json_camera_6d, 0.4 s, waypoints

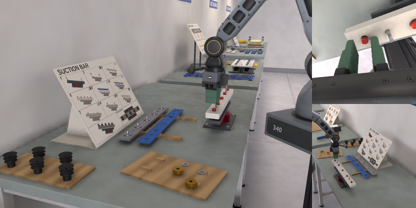R 207 -19 1084, 0 96 27, 51 -23 83, 25. Base. Camera 416, 0 -96 -27
{"arm": {"position": [0.207, -0.019, 1.084], "rotation": [-0.857, -0.140, 0.495, 0.515, -0.228, 0.826], "gripper": 0.025}, "base": [0.000, 0.000, 0.000]}

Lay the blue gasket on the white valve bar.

{"arm": {"position": [0.140, -0.031, 1.120], "rotation": [-0.518, -0.227, 0.825, 0.855, -0.144, 0.498], "gripper": 0.066}, "base": [0.000, 0.000, 0.001]}
